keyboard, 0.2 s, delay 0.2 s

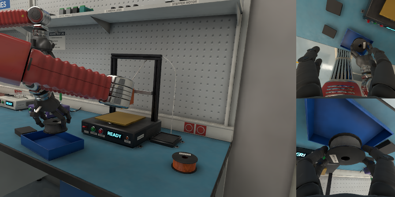R -398 265 837, 5 87 50, -99 0 10, 86, tips 19 -52 147, 18 50 146, -18 51 147, -18 -53 146. L -488 42 903, 0 100 0, 98 0 -21, 126, tips 18 74 147, 18 -74 147, -18 -74 147, -18 74 147. Camera 1226, 1 15 99, 100 -6 0

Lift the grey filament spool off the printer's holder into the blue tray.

R> f3 w1 x14
